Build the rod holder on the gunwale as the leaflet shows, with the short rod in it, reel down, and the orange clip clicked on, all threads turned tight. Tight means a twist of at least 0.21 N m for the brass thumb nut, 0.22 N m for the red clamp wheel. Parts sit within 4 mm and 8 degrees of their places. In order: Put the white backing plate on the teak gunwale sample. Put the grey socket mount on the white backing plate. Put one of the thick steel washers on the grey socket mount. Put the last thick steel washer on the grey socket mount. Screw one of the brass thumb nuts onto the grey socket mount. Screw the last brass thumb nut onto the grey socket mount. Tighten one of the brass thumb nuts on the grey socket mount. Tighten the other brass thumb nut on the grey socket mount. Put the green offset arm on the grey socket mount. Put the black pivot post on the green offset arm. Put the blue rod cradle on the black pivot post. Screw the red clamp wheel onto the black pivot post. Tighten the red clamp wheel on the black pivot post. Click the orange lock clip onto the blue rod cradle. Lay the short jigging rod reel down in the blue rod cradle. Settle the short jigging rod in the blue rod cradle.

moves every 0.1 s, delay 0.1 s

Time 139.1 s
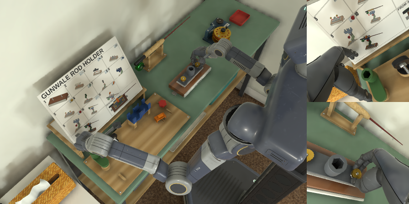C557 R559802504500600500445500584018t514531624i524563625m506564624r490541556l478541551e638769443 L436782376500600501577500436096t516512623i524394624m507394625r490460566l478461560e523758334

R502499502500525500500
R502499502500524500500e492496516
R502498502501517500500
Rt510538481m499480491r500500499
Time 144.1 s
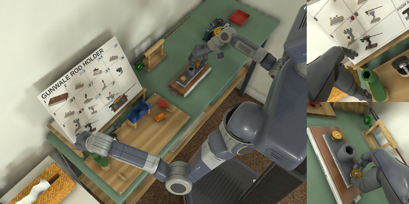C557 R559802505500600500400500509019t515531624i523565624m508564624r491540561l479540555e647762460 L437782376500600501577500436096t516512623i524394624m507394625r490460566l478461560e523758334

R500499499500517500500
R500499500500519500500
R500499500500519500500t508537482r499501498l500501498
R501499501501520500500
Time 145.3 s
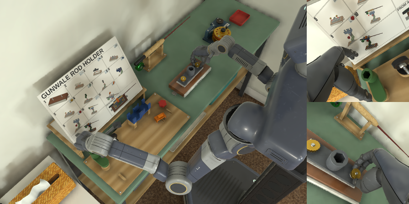C557 R559802505500600500422500563016t510531623i525563625m505561624r490542556l478542551e641769445 L437782376500600501577500436096t516512623i524394624m507394625r490460566l478461560e523758334

Rt513532486i496484494m500487494
Rt506515496i498492498m499494498
Rt499500500i501500500m499500500r500499500
Rt499499500i501501500m499502500
Rt500498500i500503500m499503500
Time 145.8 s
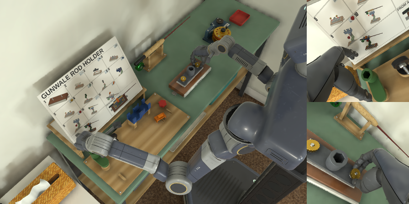C557 R559802505500600501422500563020t509529624i525565625m506563625r490543556l478542551e641769445 L437782376500600501577500436096t516512623i524394624m507394625r490460566l478461560e523758334

Rt501497500i500504500m500503500
Rt503490500i500510500m500510500r500499502l500500502
Rt505488500i500508500m501510500r500498506l500499503
Rt504492500i499505500l501498506
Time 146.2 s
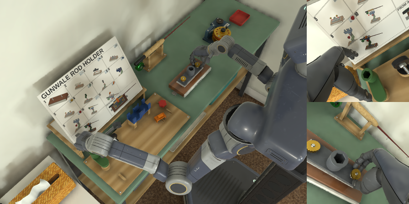C557 R559802505500600500422500563033t511523624i525572625m506570625r490542557l478541552e641769445 L436782376500600501577500436096t516512623i524394624m507394625r490460566l478461560e523758334

Rt503498500l500499503
Rr500500502
R501493500r500500502l500500502
R501483500r500500502e503497512
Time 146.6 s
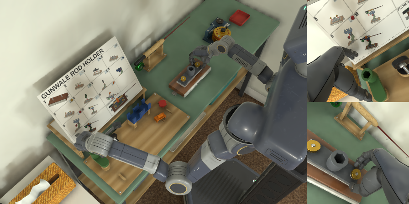C557 R559801505500600500422500563042t515518624i524575625m506575625r490540562l478540555e641768446 L436782376500600501577500436096t516512623i524394624m507394625r490460566l478461560e523758334

R499476497500497500500r500500502e504495517
R496473493500492500500r500500502l500500502
R492477489499487500500r500500502
R489484485499484500500
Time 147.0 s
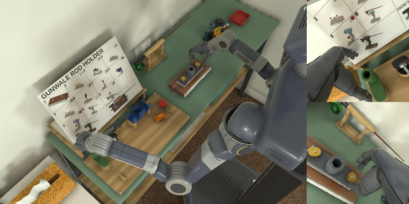C557 R558792503500600501419500558042t515518624i524575625m506575625r490540565l478540558e642767451 L437782376500600501577500436096t516512623i524394624m507394625r490460566l478461560e523758334

R487491483500483500500l501499501
R486494482500483500500
R485497480500483501500
R483499479500483501500
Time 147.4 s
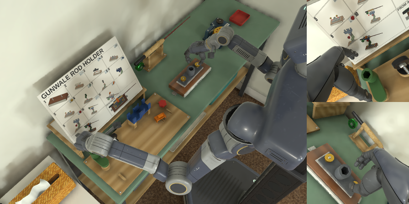C557 R552787496501600500407500536042t515518624i524575625m506575625r490540566l479539559e642764458 L436782376500600501577500436096t516512623i524394624m507394625r490460566l478461560e523758334

R484501479500483500500
R485503481500483500500e495492516
R486507482499484500500
R487512483499487500500
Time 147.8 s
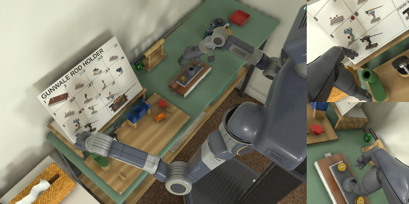C557 R543788486500600501400500507042t515518624i524575625m506575625r490540566l479539560e639761465 L436782376500600501577500436096t516512623i524394624m507394625r490460566l478461560e523758334

R489518486500492501500
R494524491
R498524495
R500519498500500500500
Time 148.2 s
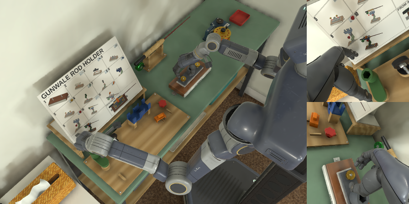C557 R539796481500600500400500497042t515518624i524575625m506575625r490540566l479539560e637762463 L436782376500600501577500436096t516512623i524394624m507394625r490460566l478461560e523758334

R501511500
hold
hold
hold
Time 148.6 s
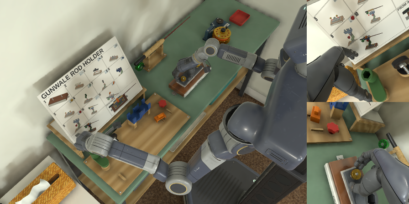C557 R539802481500600500400500497042t515518624i524575625m506575625r490540566l479539560e637763461 L436782376500600501577500436096t516512623i524394624m507394625r490460566l478461560e524758334

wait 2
Rt500502500i500498500m500498500
Rt500510500i500490500m500490500
Rt500511500i500489500m500488500
Rt500510500i500488500m500488500
Rt500509500i500495500m500495500
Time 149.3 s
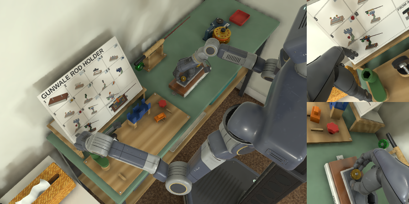C557 R539801481500600500400500497024t515527624i524566625m506565625r490540566l479539560e637763461 L436782376500600501577500436096t516512623i524394624m507394625r490460566l478461560e523758334

Rt501502499i499499499m500498499
Rt502518494i498492497m499491496r500500498l500501498
Rt504532486i497484494m499484492r500500497l500500497
Rt505537482i497480492m499481490
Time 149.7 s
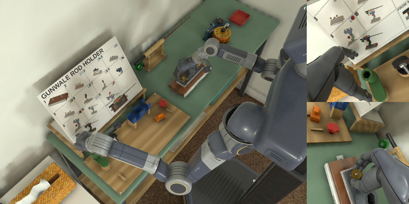C557 R539801481500600500400500497020t515529624i524564625m506564625r490540565l479539558e637763461 L436782376500600501577500436096t516512623i524394624m507394625r490460566l478461560e523758334

Rt505538482i497479492m499480490r500500497l501500497
Rr500500497
R501499500500508500500l501501498
R501499500500518500500r500500497l500500498
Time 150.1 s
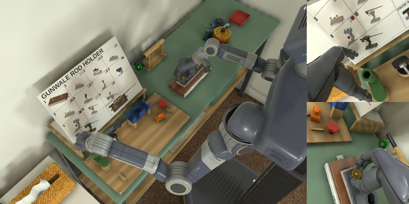C557 R539801481500600500400500498018t514530624i524563625m506563625r491540561l479539555e637763461 L436782376500600501577500436096t516512623i524394624m507394625r490460566l478461560e523758334

R501499500500523500500
R501499500501524500500r500500497l500500498
R501499501501525500500
R502499501500525500500
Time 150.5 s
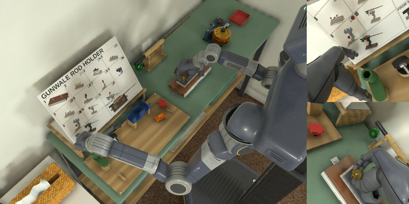C557 R539801481500600500405500532018t512530624i524562625m506564625r491540558l479540553e637767453 L436782376500600501577500436096t516512623i524394624m507394625r490460566l478461560e523758334

R502499501500524500500t509538482r499501499l500501499e495503492
R502499502500524500500
R502499502501524500500t511537483i497482493l500501499
R503499502501525500500t512536483r500501499l500501499
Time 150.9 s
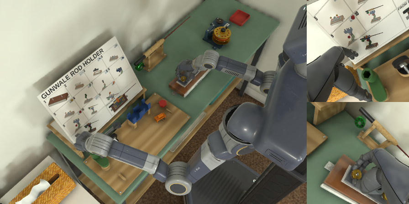C557 R538801480500600500426500567018t509530623i524561625m506564625r490541557l479541552e633769447 L436782376500600501577500436096t516512623i524394624m507394625r490460566l478461560e523758334

R503499502500525500500
R502499502500525500500
R501499500500524500500t513534485m500483492r500502499
R501499500500524500500t515533485i495483493m500485493
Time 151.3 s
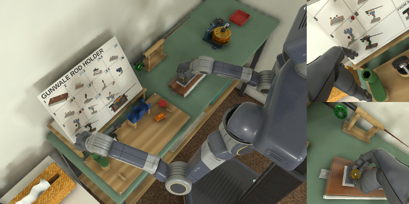C557 R539801481500600500452500588016t508531623i526562625m506562624r490541556l478541551e630768449 L436782376500600501577500436096t516512623i524394624m507394625r490460566l478461560e523758334

R501499500500517500500t516532486
Rt517531486m499485493
Rt518531487i496484494
Rt519531487
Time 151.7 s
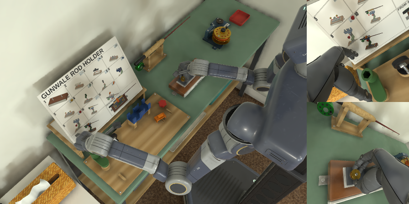C557 R539801481500600500469499595017t508530623i524562625m507562625r490543556l478541551e625767451 L436782376500600501577500436096t516512623i524394624m507394625r490460566l478461560e523758334

hold
R501499499t517530488m498486494
Rt509515496i499492497m499494497
Rt497500500i501499500m501504502
Rt497498500i501501500m501506502
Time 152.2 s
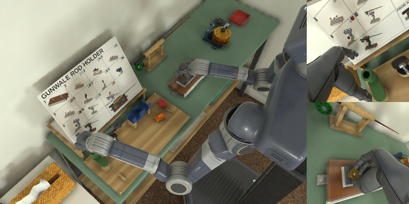C557 R540801482500600500469500595016t511530623i523563625m506557623r490543556l478541551e625767451 L437782376500600501577500436096t516512623i524394624m507394625r490460566l478461560e523758334

Rt498497500i500502500m501506501
Rt500497500i500503500m501505500
Rt503492500i500508500m500509500r500498502l500499501
Rt505490500i500509500m500512500r500499504l500499503
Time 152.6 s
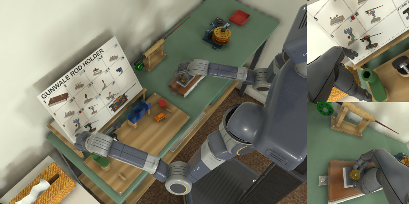C557 R539801481500600500469500595025t508526624i524566626m507566625r490543556l478541551e625767451 L436782376500600501577500436096t516512623i524394624m507394625r490460566l478461560e523758334

Rt505493501m499508501r500497505l500500505
Rt504497501r500499506l500500504
Rm499500500l500499502
R502495500t502501500r500500504l500500502e499498506
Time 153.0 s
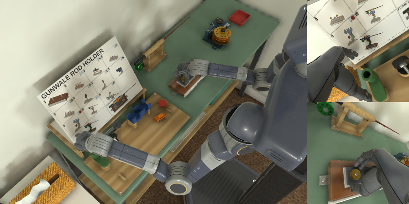C557 R539801481500600500469500595042t513517624i524575626m507575626r490540562l478541556e625767451 L436782376500600501577500436096t516512623i524394624m507394625r490460566l478461560e523758334

R502486500l500500502
R501482500r500500502
R501482500l501499503
R501488500
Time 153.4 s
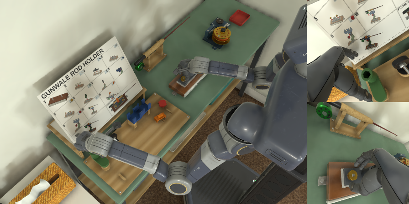C557 R539797481500600500469500595041t515518624i524575626m506575625r490540565l478540558e624766454 L436782376500600501577500436096t516512623i524394624m507394625r490460566l478461560e523758334

R501495500l501499501
hold
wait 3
Rt500498501i499504501m500498499
Rt500490502i497513502m499484490
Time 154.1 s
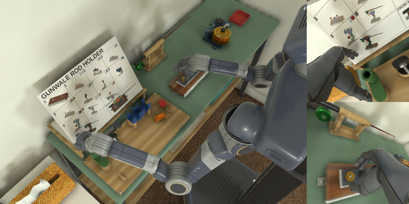C557 R539794481500600500469500595041t515518624i524575626m506575625r490540566l479539559e623766455 L436782376500600501577500436096t516512623i524394624m507394625r490460566l478461560e523758334

Rt500479501i495523501m499475475
Rt501474498i493525497m500473460
Rt501480497i494517496m500485462
Rt500489497i498508497m501494479
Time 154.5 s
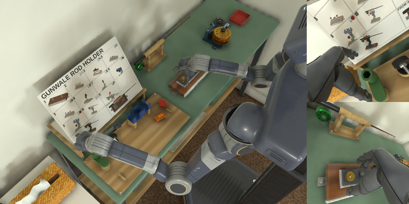C557 R539794481500600500469500595062t515495625i518599626m505546592r490540566l479539559e623766455 L436782376500600501577500436096t516512623i524394624m507394625r490460566l478461560e523758334

Ri498505498m501498492
Rm500500496
Rt500499500m500500496
hold
